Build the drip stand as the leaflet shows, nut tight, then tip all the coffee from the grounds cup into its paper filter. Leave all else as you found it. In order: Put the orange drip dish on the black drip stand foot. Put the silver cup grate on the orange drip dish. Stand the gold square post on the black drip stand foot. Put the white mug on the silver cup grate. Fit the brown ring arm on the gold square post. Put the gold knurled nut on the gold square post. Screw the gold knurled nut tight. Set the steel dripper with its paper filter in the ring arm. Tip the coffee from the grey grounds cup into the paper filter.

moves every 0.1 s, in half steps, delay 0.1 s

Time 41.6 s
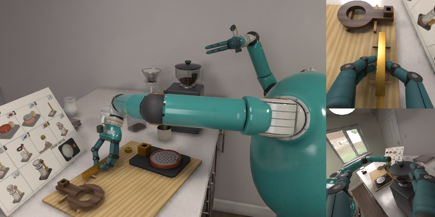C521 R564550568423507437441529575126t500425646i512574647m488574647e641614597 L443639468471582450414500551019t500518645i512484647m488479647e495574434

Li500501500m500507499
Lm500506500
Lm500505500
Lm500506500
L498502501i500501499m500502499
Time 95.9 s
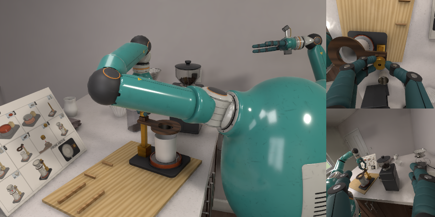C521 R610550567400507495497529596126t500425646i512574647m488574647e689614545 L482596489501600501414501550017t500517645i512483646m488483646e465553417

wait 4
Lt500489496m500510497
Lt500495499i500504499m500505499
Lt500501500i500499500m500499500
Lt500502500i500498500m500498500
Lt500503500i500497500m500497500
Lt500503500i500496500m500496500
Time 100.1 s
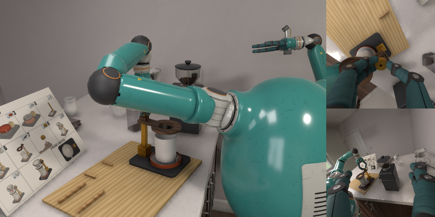C521 R610550567400507495497529596126t500425646i512574647m488574647e689614545 L482596488501600501469500595017t500520645i512487645m488484646e465553417

L504500499500616500500e496506501
L504500499500618500500
L504500499502618499500
L505500496502616499500
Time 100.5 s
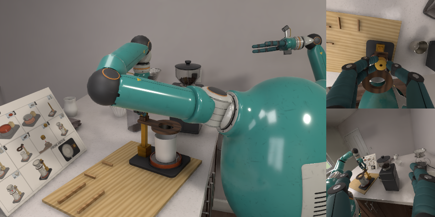C521 R610550567400507495497529596126t500425646i512574647m488574647e689614545 L482596489502600501554499584017t500520645i512487645m488484646e465553417

L505500496500616500500
L503500497500618500500
L503500497500618500500
L503500497500618500500e496506501
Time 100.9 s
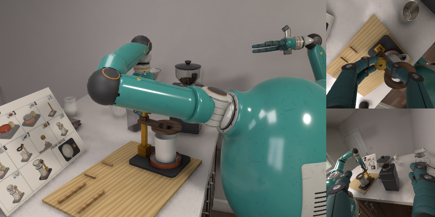C521 R610550567400507495497529596126t500425646i512574647m488574647e689614545 L482596489501600501599499512017t500520645i512487645m488484646e465553417

L503500497500618500500
L503500497500618500500
L501500497500618500500
L501500497500618500500
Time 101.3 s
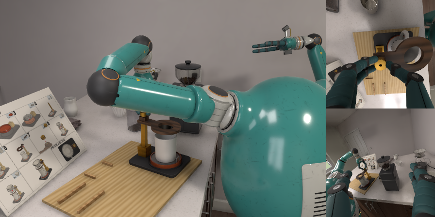C521 R610550567400507495497529596126t500425646i512574647m488574647e689614545 L482596489501600501572500431017t500519645i512487646m488483646e464554418

L501500497500616500500
L501500497500586500500
L499500498499540498500
Lt500492497i500505498m500510497
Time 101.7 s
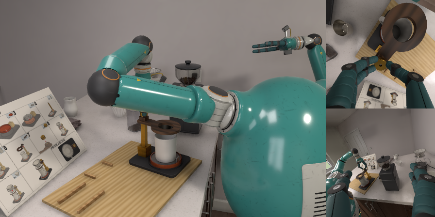C521 R610550567400507495497529596126t500425646i512574647m488574647e689614545 L483596488501600501501501400017t500520645i512487646m488484646e464554417

Lt500494497i500504498m500508497
Lt500494498
Lt500497499i500502499m500504499
L502500499t500499500i500500501m500499500
Lt500501500i500498500m500498500
Lt500502500i500497500m500497500
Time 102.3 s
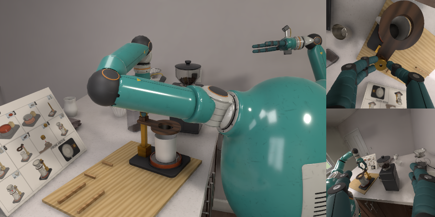C521 R610550567400507495497529596126t500425646i512574647m488574647e689614545 L483596488501600500497501400020t500521645i512486646m488482647e464554417

Lt500503500i500496500m500497500
hold
Lt500500499
Lt500499500i500496500m500498500
L498500501500470500500t500499500i500496501
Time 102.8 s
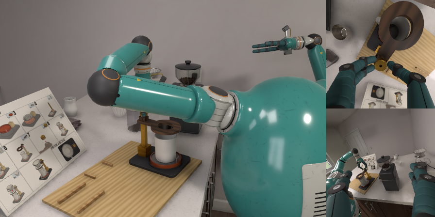C521 R610550567400507495497529596126t500425646i512574647m488574647e689614545 L483596488502600500497500400025t500523645i512482646m488479647e464554417

L498500501500422500500t500500501i500496501e499504503
L499498503500392500500
L501498502498386501500t500501500
L500500500498384501500
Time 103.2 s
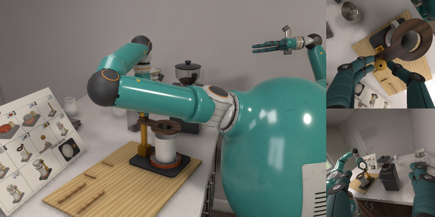C521 R610550567400507495497529596126t500425646i512574647m488574647e689614545 L482596489502600501554500416028t500523646i512478647m488478647e464554418

L500500500500382500500
L500500500500384500500
L500500500500384500500
L500500500500384500500e498506501
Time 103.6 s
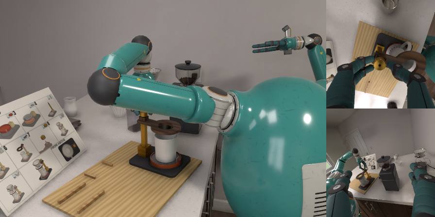C521 R610550567400507495497529596126t500425646i512574647m488574647e689614545 L482596489501600501599499487028t500524645i512478647m488478647e464553418

L500500500498382501500
L500500500498384501500
L500500500500384500500
L500500500500382500500
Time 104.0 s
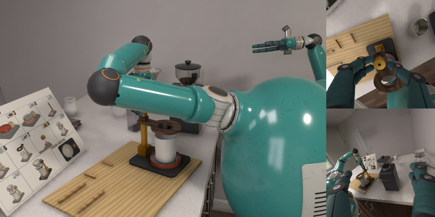C521 R610550567400507495497529596126t500425646i512574647m488574647e689614545 L482596489501600500573499568029t500524645i512478647m488478647e464554418

L500500500499384498500
L500500500499384498500
L500500500498382501500
L500500500498384501500
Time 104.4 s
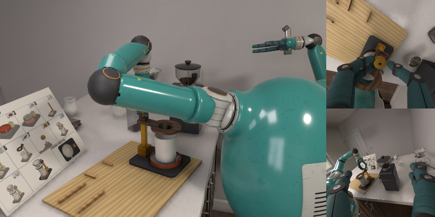C521 R610550567400507495497529596126t500425646i512574647m488574647e689614545 L482596489502600501494499600029t500524645i512478647m488478647e465553417

L500500500500384500500e498504501
L500500500500384500500
L500500500500384500500
L500502500497384499500
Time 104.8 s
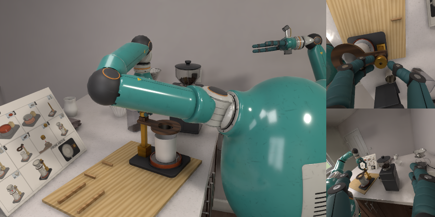C521 R610550567400507495497529596126t500425646i512574647m488574647e689614545 L482596489501600501426500568029t500524645i512478647m488478647e465553417

L500500500497384499500
L500500500500384500500
L500500500500384500500
L500500500500382500500
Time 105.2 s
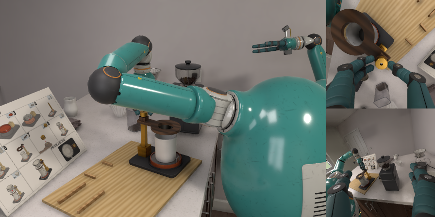C521 R610550567400507495497529596126t500425646i512574647m488574647e689614545 L482596489501600501403501476029t500524645i512478647m488478647e465552417

L500500500498382501500i500501500m500501500
L502500499497414499500i500505500m500505500
L500500500499462498500
Li500505500m500505500
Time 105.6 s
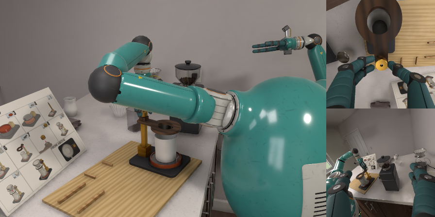C521 R610550567400507495497529596126t500425646i512574647m488574647e689614545 L483596489501600500442501419027t500524645i512480647m488480647e465551417

Li500505500m500505500
Lt500497499i500502499m500502499
Lt500492498i500505498m500504498
Lt500495500i500501500m500502500
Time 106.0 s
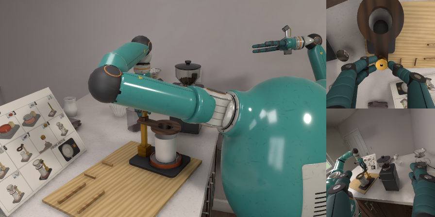C521 R610550567400507495497529596126t500425646i512574647m488574647e689614545 L482596489502600500443501418022t500523645i512485646m488484646e465551417

Lt500497499i500504499m500503499
Lt500494498i500508498m500507498
Lt500489496i500511496m500511496
L500500500501530502500e496508501
L500498500501578502500t500488496
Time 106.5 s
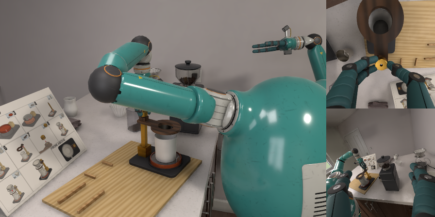C521 R610550567400507495497529596126t500425646i512574647m488574647e689614545 L482596489501600501441501419018t500522645i512487646m488486646e465551417

L502498499502608499500
L502500499502616499500
L500500500500616500500
L501498502500618500500
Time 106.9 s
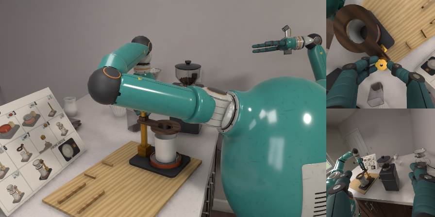C521 R610550567400507495497529596126t500425646i512574647m488574647e689614545 L482596488501600501401501485017t500521645i512487646m488486646e465552416

L501498502500618500500
L500500500502616499500
L500500500502618499500e498506501
L500500500503616501500
